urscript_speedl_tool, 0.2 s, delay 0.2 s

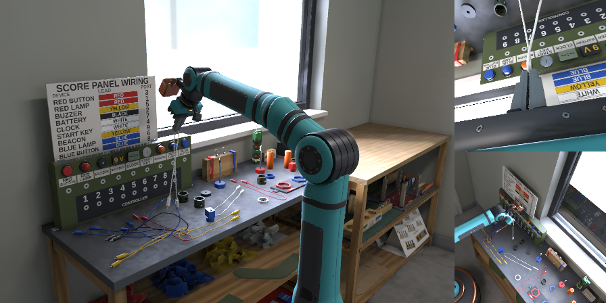R -180 326 1421, -39 82 42, -73 0 -68, 1. Camera 1508, 0 28 96, 100 -1 0

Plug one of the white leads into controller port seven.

speedl(in_tool([0.002, 0.001, -0.005, 0.00, 0.00, 0.00]), a=5)
rq_move(254)
